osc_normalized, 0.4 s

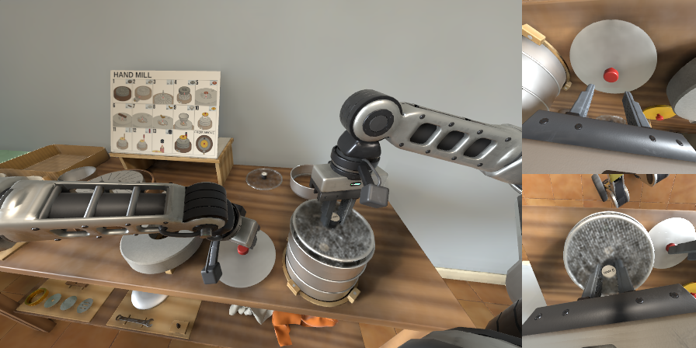R 289 -273 173, 0 0 -100, 28 96 0, 23. L 391 -103 78, 31 -32 -90, 72 70 0, 52. Base. Camera 121 -36 453, 76 -34 -56, -40 -91 0

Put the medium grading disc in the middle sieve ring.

[-0.002, -0.006, -0.168, 0.000, 0.000, 0.000, 0.76, 0.000, 0.000, 0.000, 0.000, 0.000, 0.000, 0.06, 0.000, 0.000, 0.000]
